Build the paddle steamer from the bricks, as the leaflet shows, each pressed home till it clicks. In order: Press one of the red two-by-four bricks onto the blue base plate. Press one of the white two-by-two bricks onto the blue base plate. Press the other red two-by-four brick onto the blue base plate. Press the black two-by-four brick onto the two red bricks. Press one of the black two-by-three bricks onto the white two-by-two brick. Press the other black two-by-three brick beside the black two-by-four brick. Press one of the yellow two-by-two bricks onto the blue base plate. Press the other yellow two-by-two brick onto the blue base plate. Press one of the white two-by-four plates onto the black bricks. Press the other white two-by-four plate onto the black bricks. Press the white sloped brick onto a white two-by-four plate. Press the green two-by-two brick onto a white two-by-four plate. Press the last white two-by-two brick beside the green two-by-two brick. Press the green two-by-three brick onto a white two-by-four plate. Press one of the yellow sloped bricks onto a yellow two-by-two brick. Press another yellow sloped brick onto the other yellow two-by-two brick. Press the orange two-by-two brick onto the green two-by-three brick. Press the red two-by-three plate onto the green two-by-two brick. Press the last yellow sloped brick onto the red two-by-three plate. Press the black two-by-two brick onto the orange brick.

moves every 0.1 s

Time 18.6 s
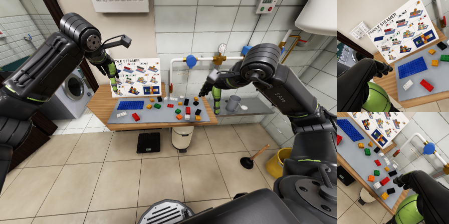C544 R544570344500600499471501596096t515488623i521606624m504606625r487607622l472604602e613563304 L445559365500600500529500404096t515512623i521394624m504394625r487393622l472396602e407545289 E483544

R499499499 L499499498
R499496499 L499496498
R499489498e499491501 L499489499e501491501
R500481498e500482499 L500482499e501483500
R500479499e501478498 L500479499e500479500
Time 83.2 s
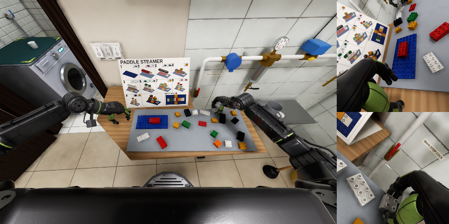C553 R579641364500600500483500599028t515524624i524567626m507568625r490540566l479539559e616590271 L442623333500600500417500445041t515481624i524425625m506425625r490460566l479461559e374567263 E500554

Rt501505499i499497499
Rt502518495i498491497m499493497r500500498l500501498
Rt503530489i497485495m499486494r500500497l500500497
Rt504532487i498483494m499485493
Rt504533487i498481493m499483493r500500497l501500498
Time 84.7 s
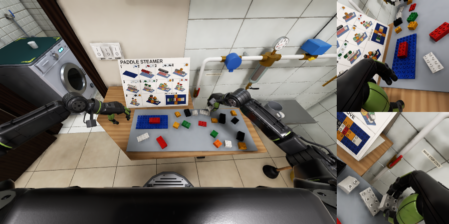C553 R566631361500600500485500599025t515526624i524566625m507567625r490542557l479541552e614591274 L442623333500600500417500445041t515481624i524425625m506425625r490460566l479461559e374567263 E500554

R449490488500503500500r500501499l500501499
R449494488500503500500
R450496488499502500500
R450497487499502500500e469513518
R449498487500503500500e467512517
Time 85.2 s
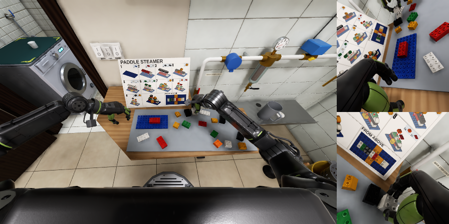C553 R542628355500600500489500599025t515526624i524566625m507567625r490542556l478542551e599599283 L442623333500600500417500445041t515481624i524425625m506425625r490460566l479461559e375567263 E500554

R450499487500503500500
R450499487500503500500
R450500487500502500500
R450500488500502500500
R451499488500502500500
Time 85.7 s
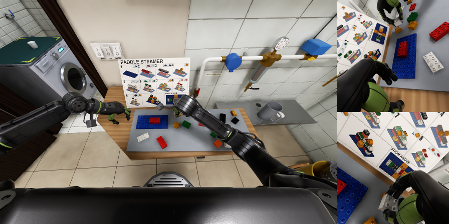C553 R511629348500600500495500600025t515526624i524566625m507567625r490542556l478542551e577605290 L442623333500600500417500445041t515481624i524425625m506425625r490460566l479461559e375567262 E500554

R455501488500502500500
R461503489e467502505
R476507493e481501502
R491510497e493502498
R499508498e499503497
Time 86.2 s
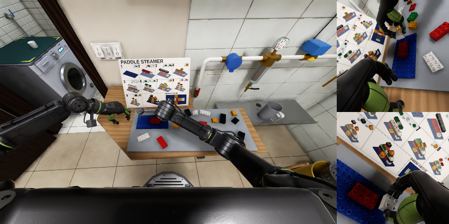C553 R495632344501600500497500600025t515526624i524566625m507567625r490542556l478542551e564607292 L442623333500600500417500445041t515481624i524425625m506425625r490460566l479461559e375567263 E500554

R501502499e500501499
hold
hold
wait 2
R502499499
hold
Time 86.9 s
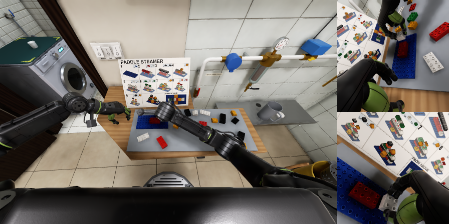C553 R495632344500600500497500600025t515526624i524566625m507567625r490542556l478542551e564607291 L442623333500600500417500445041t515481624i524425625m506425625r490460566l479461559e375567263 E500554

R502499499
R501499500501501500500
R501499500
R501499499
R501501499500501500500
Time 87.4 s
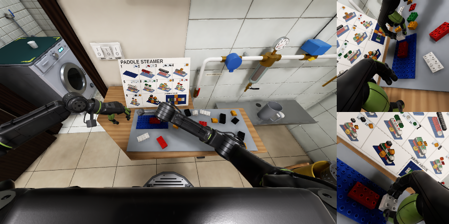C553 R495633344500600501497499600025t515526624i524566625m507567625r490542556l478542551e564607291 L442623333500600500417500445041t515481624i524425625m506425625r490460566l479461559e375567263 E500554

R500504499500503501500
R500506499500504501500
R500507499
R499507499
R499506499
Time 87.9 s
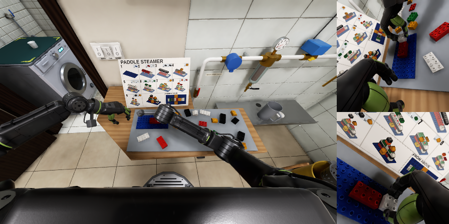C553 R494636344500600500502500600025t515526624i524566625m507567625r490542556l478542551e563608290 L442623333500600500417500445041t515481624i524425625m506425625r490460566l479461559e375567263 E500554

R499506499
R500505499
R500503499
R501501499
hold
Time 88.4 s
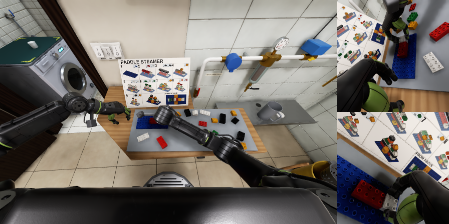C553 R494638344500600500502500600025t515526624i524566625m507567625r490542556l478542551e562609289 L442623333500600500417500445041t515481624i524425625m506425625r490460566l479461559e375567263 E500554

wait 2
R500500498
R500500497
R501501497
R502500499t506533487m499483493r500501500
R501500501
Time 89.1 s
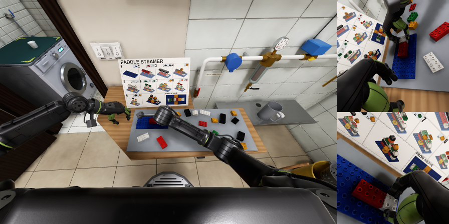C553 R494639344500600501501499600025t515526624i524566625m507567625r490543556l478542551e562609289 L442623333500600500417500445041t515481624i524425625m506425625r490460566l479461559e375567263 E500554

R501501500
R501502499
R501505499
R501509499
R502512499
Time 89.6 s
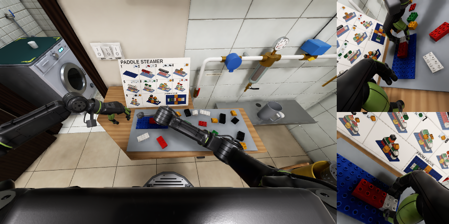C553 R494640344500600501501499600025t515526624i524566625m507566625r490543556l478542551e562609289 L442623333500600500417500445041t515481624i524425625m506425625r490460566l479461559e375567263 E500554

R502513499
R502514499t504533487m498484494
R502513498
R502509498
R502506498
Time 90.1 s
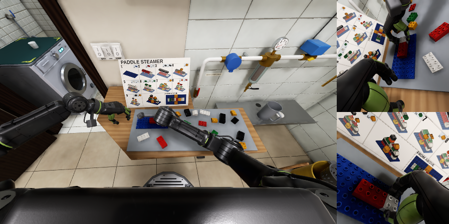C553 R493640345499600502501498600025t514525624i524565625m505566624r490543556l478542551e562610289 L442623333500600500417500445041t515481624i524425625m506425625r490460566l479461559e375567263 E500554

R502505498
hold
hold
R502504498t503526492i498487496m500488496
R502502498t501509498i499495499m500496499
R502501498t500499500i500501500m500501500
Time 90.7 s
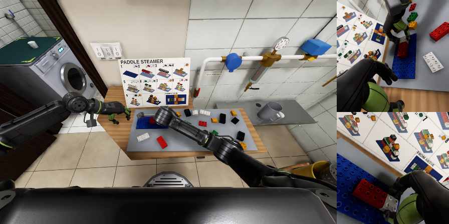C553 R494640344500600501501499600027t514524624i524566625m506567625r490543556l478542551e562610288 L442623333500600500417500445041t515481624i524425625m506425625r490460566l479461559e375567263 E500554

R502498498t500497500i500503500m500503500
R503491498t500495500i500505500m500505500e501496506
R506484499500501500500t500493500i500508500m500508500r500498503l500498504 L502498498
R518482500500506500500t501496500i500506500m500505500r500497504l500499503 L508495496
R530485501500513500500r500498507l501498506 L515492493
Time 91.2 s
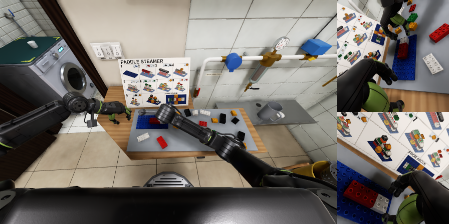C553 R499634344500600500508500600042t515518624i524574625m506575625r490541560l478540554e564608290 L444622332500600500417500445041t515481624i524425625m506425625r490460566l479461559e375567263 E500554

R538490501500518500500t501501500 L528494487
R541495501500521500500r500500504l500500503 L539498482
R541497501500522500500l500500502 L546500479
R540499501500523500500r500500502l500500502e510501495 L549500478
R539499501500524500500 L550502477
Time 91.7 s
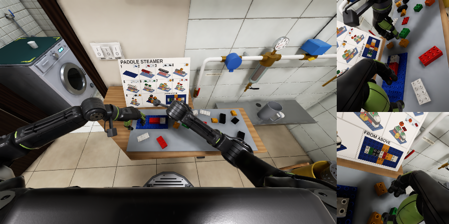C553 R520632345500600500546500589041t515519624i524575625m506575625r490540565l479539559e570610286 L466622322500600500417500445041t515481624i524425625m506425625r490460566l479461559e380575270 E500554

R538499502500524500500 L549504478
R531499501500520500500e498505493 L543506481
R527498501500518500500e475518478 L536506483
R526499500500517500500e464522473 L533508484
R531501499499520499500e464516476 L532515485
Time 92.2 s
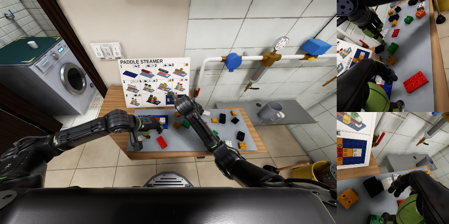C553 R536632346499600500576501566041t515519624i524575625m506575625r490540566l479539559e564616278 L487626313500600500417500445041t515481624i524425625m506425625r490460566l479461559e393588279 E500554

R535500501500523499500e467508484 L530520486
R538500501500525499500e471503491 L521520490
R538500501500525499500e476500498 L510516495
R537499501500525499500e480498503 L503508498501500500500
R537498501501524499500e484495507
